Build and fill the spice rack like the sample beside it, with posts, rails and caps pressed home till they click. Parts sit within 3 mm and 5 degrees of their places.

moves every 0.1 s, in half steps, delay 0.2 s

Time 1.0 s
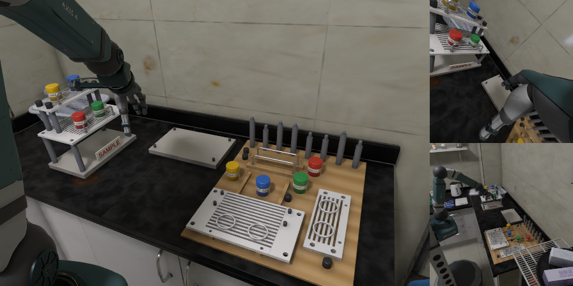C532 R439596430500600500509500600096t515488623i521606624m504606625e434496327

hold
R500496500
R500484500e500484500
R500466500e500466500
R500452500e499454498
R500444500e499454496
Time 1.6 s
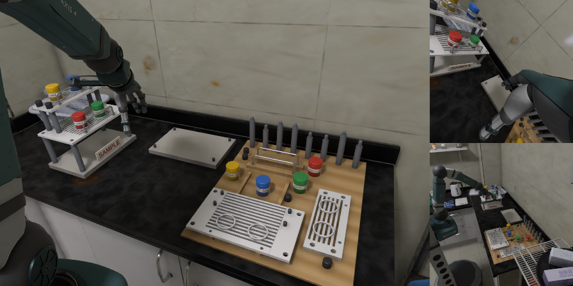C532 R439594430500600500509500600096t515488623i521606624m504606625e434495327

R500448500e499456496
R500456500e500458500
R500460500e501458502
R500460500e501458502
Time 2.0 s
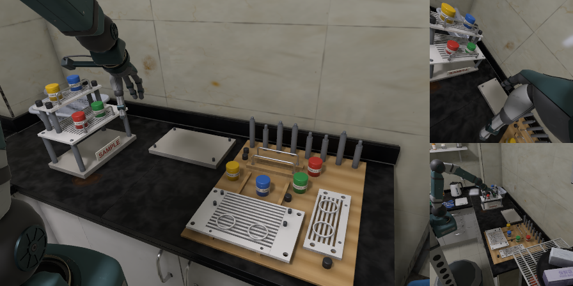C532 R439583430500600500509500600096t515488623i521606624m504606625e434486326

R500458500e500458500
R502460499e500458500
R500466500e501458504
R500480500e500468507
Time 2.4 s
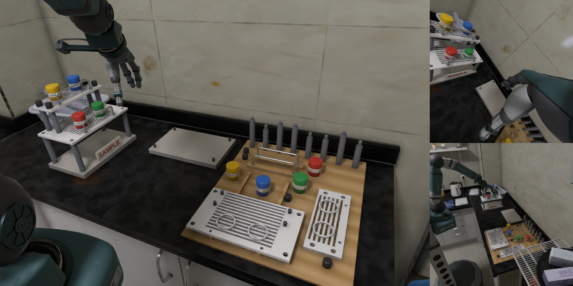C532 R439574430500600500509500600096t515488623i521606624m504606625e434477326

hold
hold
hold
hold
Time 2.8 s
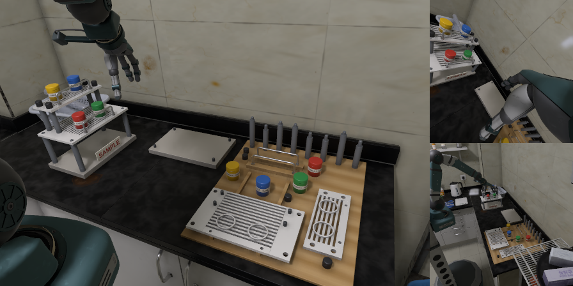C532 R439571430500600500509500600096t515488623i521606624m504606625e434471327

hold
B504500494
B513500479
B524499460
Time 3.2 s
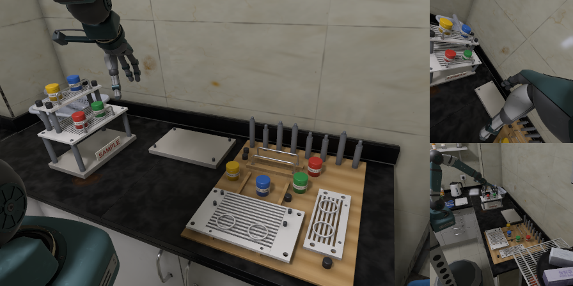C532 R439571430500600500509500600096t515488623i521606624m504606625e434471327

R505504506 B531499448
B531499450
B524499463
B511500482
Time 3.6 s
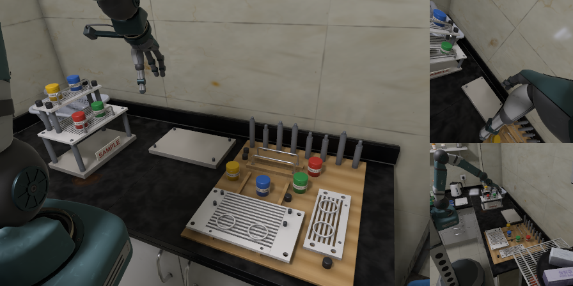C532 R457571439500600500521500598096t515488623i521606624m504606625e439471335

R496496495
hold
hold
hold
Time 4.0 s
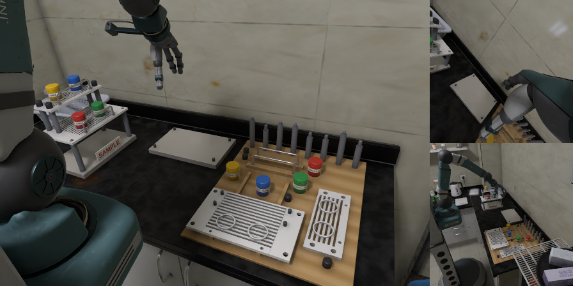C532 R465571441500600500526500597096t515488623i521606624m504606625e443471340

hold
hold
hold
hold
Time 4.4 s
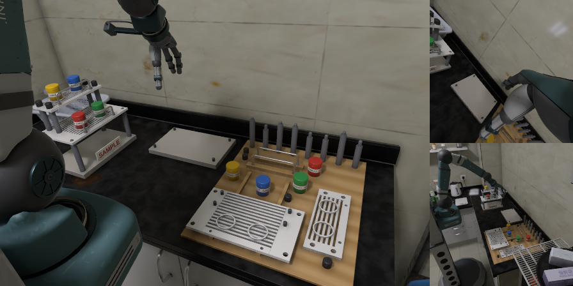C532 R464571441500600500525500597096t515488623i521606624m504606625e442471340

Ri501500500m501500500
Ri502500500m502500500
Ri502500500
hold
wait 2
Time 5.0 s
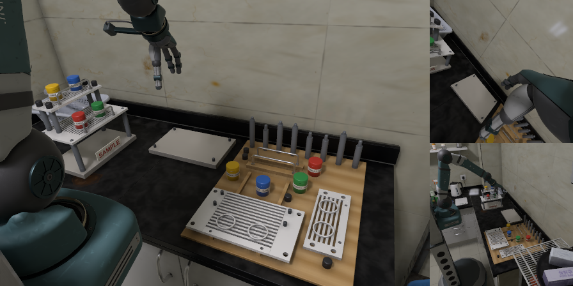C532 R464571441500600500525500597096t515488623i523605624m505606625e442471340

hold
R518512507500504500500t500505501i500493501m500494500
R536526516500506500500t500511501i500485501m500488500
R555540524500510500500t500514501i501486501m500488500
R568546532500512500500t500513500i501489500m500488500
R576552533500512500500t500512500i500489500m500488500
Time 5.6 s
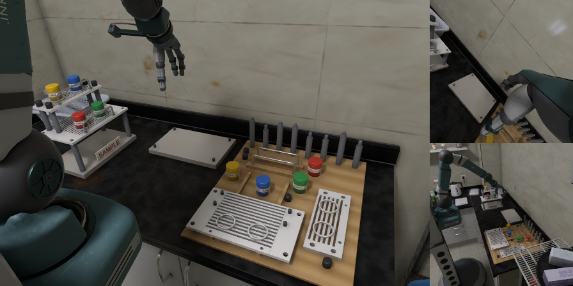C532 R468573443500600500527500596090t515494624i523597626m506600625e444472343

R582556534502512499500t500512500i500490500m500488500
R585558535502512499500t500512500i500490500m501488500
R583556536502512499500t500506500i500498500m500497500
R583556536500512500500t501523496i499489498m500489497
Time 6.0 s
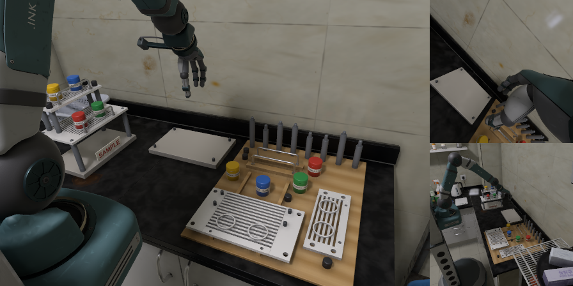C532 R483584450500600500536500593058t515510624i524582626m506584625e451478356

R584556533500512500500t500500499i500498500m500499500
R584556533502510499500t501518496i499488498m500488498
R582556534502510499500t499492501i500503500m500501501
R578552532502510499500
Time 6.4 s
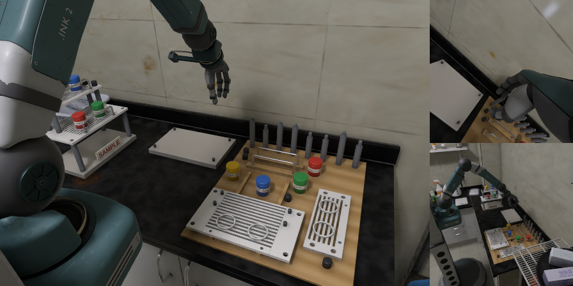C532 R499596457499600499544501590032t516526623i523572625m506574624e461488368

R568548529502508499500i501506501
R555536521502506499500
R539526516
R523512508
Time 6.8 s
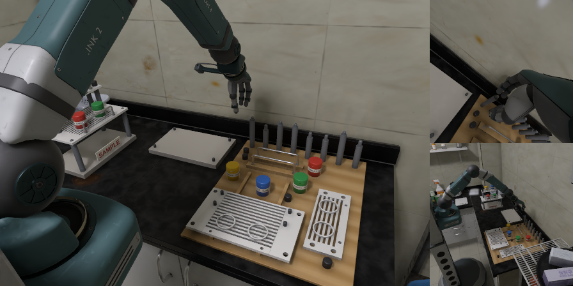C532 R515607464500600500550501587040t515520624i524575625m506575625e470500376

R508504501
hold
R499500498500500500500
R500500500
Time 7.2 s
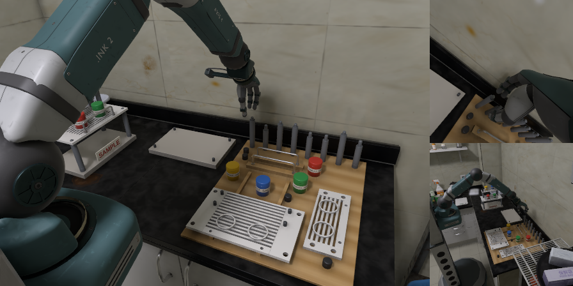C532 R520610466500600500551500586041t515519624i524575625m506575625e473505379

hold
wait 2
R507512512t501505500i500495500m500496500
R512526526
R515540534i500495500m500496500
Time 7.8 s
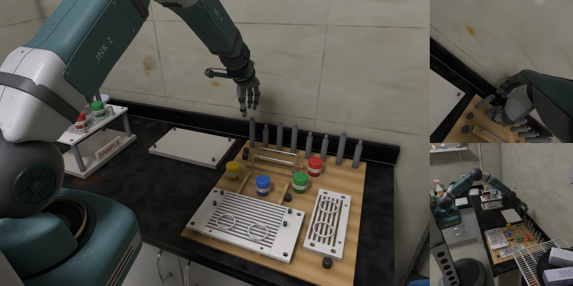C532 R520610466500600500551500586041t515518624i524575625m506575625e473505379

R516544533t500503500i500495500m500496500
R511542522t500503500i500495500m500496500
R505540511m500496500
R501534502t500503500
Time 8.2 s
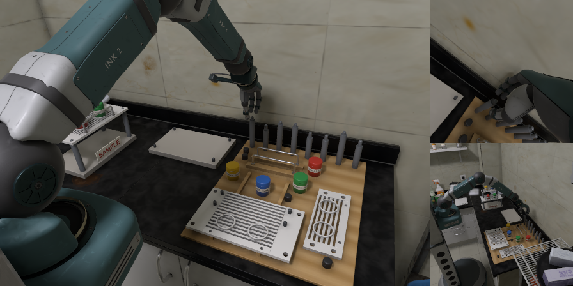C532 R523616471500600499551501586032t515523624i524570625m506571625e475514383

R500526500t500501500i500499500m500499500
R500512500t500506499i499496499m500497499
R500504500t500501500i500499500m500499500
Rt500506499i499497499m500497499
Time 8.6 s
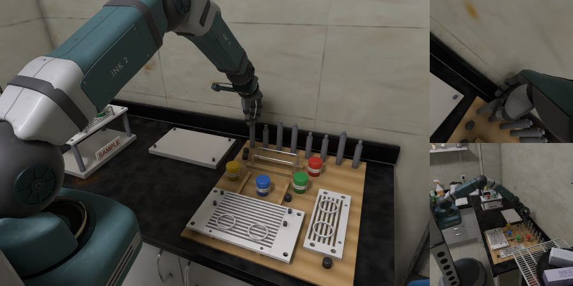C532 R524624473500600500551500586024t515526624i524565625m506566625e477519386

Rt500499501i500503501m500501501
Rt500505501i498496500m498496501
Rt500505501m498495500
Rt500506500i499496500m498494499
Rt500508499i499496500m500494498
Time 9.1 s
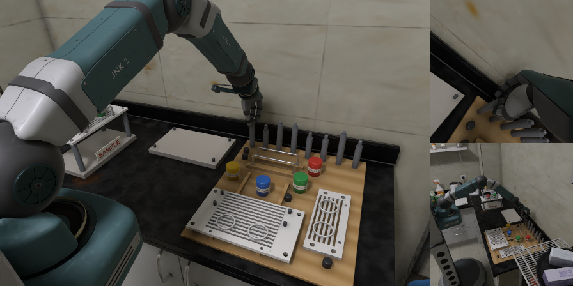C532 R524625473500600500551500586018t515530624i523564625m506564625e477519386

Rt500510498m500493498
Rt500512497i499495499m500493497
Rt499513497i500494499m500493497
hold
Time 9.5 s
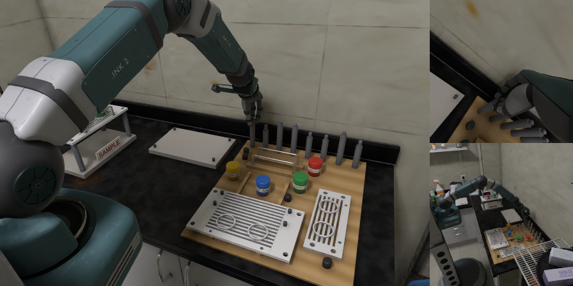C532 R524625473500600500551500586011t516534625i521560626m504559625e477519386

Rt498513496
Rt498514496
hold
hold
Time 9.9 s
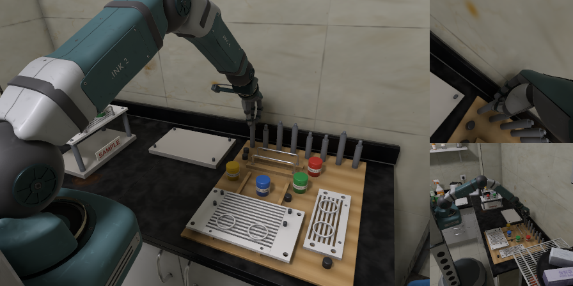C532 R524625473500600500551500586009t515535625i522559626m503559625e477519386

R500490500
R497478500
R486460501500498500500
R467450502500494500500
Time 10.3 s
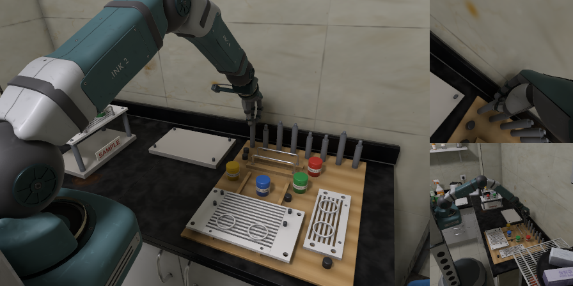C532 R524624473500600500551500586009t515536625i522560626m503560625e476519386

R432458502500490500500
R402472505500486500500
R388484506500484500500
R384490508500482500500
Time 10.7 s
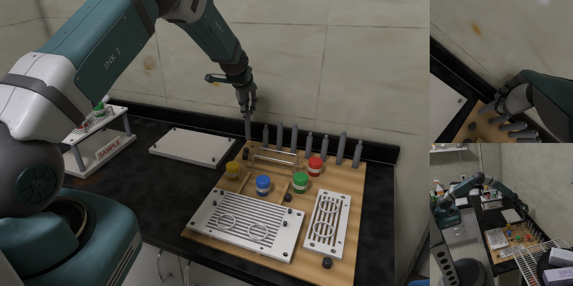C532 R517616474500600500548500588009t515536625i522560626m503560625e472511384

R383494506500482500500
R382494507500480500500
R383494506498480501500
R383494506498480501500
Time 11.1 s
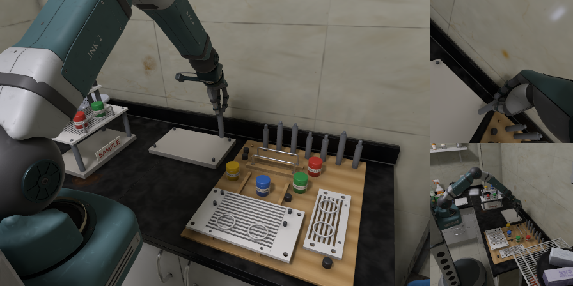C532 R496613475500600500538499593009t515536625i522560626m503560625e462504383

R380494506498480501500
R380494506500480500500
R382494507501480502500
R385494505501482502500
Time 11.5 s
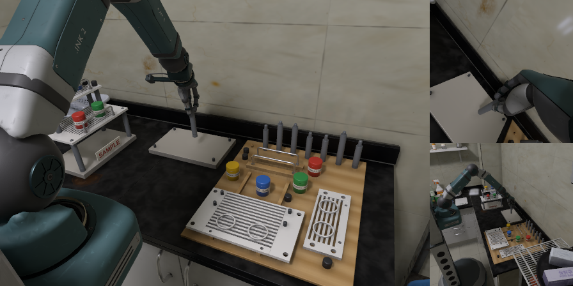C532 R470612476500600500522500597009t515536625i522560626m503560625e452500383

R395494505498482501500
R412494505498484501500
R435496503500490500500
R455498503501494502500
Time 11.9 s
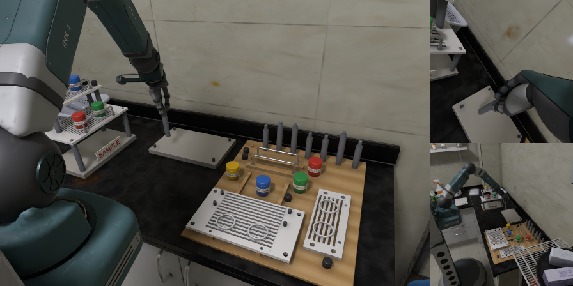C532 R449611477500600500510500599009t515536625i522560626m503560625e442498383

R476498501500496500500
R490500500500498500500
hold
R500500500
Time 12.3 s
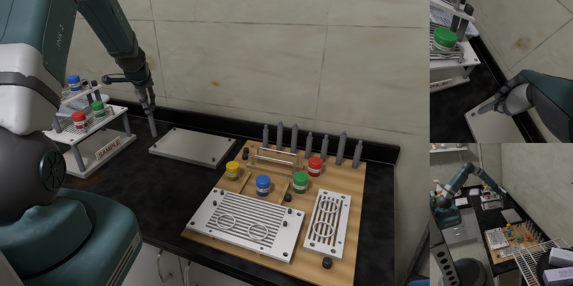C532 R437610478500600500503500600009t515536625i522560626m503560625e438498384

hold
hold
R500514497501502502500
R498528494502504503500
R497534492
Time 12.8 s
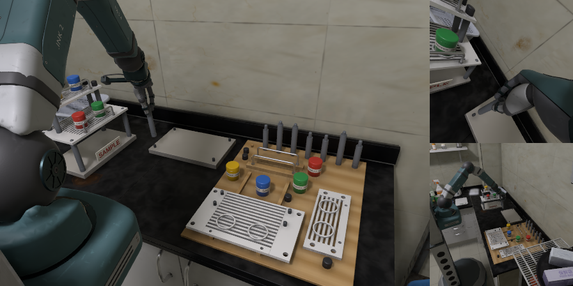C532 R437610478500600500503500600009t515536625i522560626m503560625e438498384

R498530494500502503500
R500522497
R500518500
R500516500
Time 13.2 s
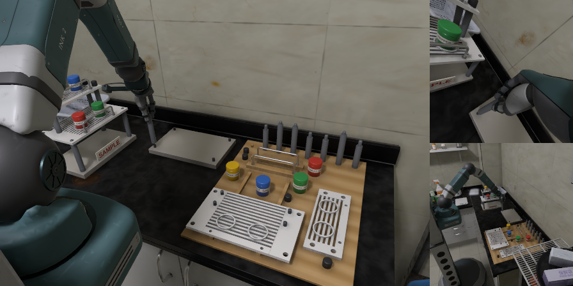C532 R436617476498600501505500600009t515536625i522560626m503560625e438501386

R500514500
R502508499
hold
hold
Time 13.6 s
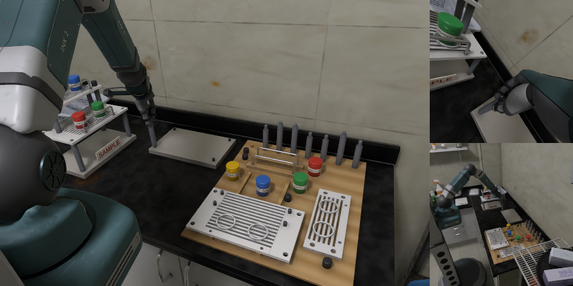C532 R436620476498600501505500600009t515536625i522560626m503560625e438503387

hold
R502504503500500500500t501513496i501492497m503497498
R505510504t503523491i500488495m503492496
R504516502t504530487i498484494m502487494
R503518500i497486494
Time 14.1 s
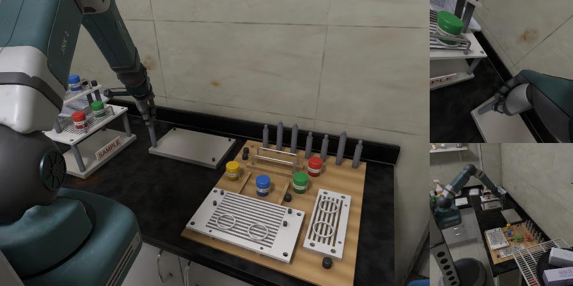C532 R437620476498600501505500600009t515536625i523559626m504560625e438503387

R500526497
R500532497
R499532496
hold
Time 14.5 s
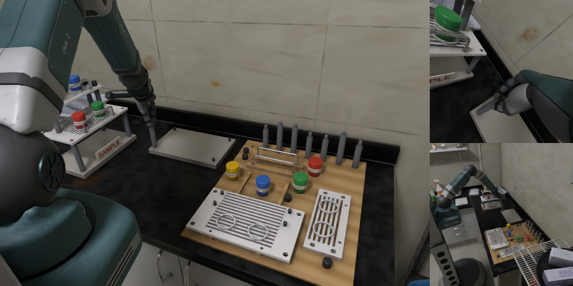C532 R437622477498600502505498600007t515537625i524558626m507561625e439505389

hold
R501514502t501516495i498493498m499494498
R502500503t500501500i500500501m500499500
R501496504498502501500t500498500i500502500m500502500
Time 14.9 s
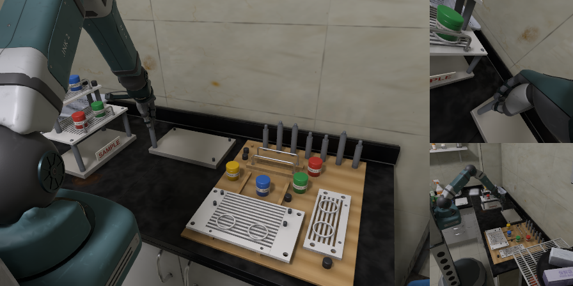C532 R437622476498600502505498600008t515536625i524557625m507560625e439505389

R501490502t500497500i500504500m501504500
R501478502t500490499i500511499m500511500
R504466499t500482498i500518499m500516500
R525460497500504500500t500486498i500513500m500510500
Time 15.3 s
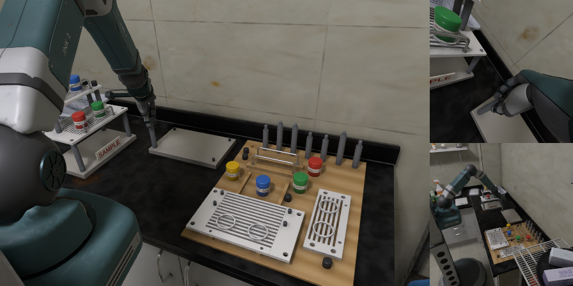C532 R437621477498600501506499600014t515532626i524560626m507562625e439504388

R551460492500508500500t500494499m500504500
R579472489500514500500
R598488488499516498500
R607500486499518498500
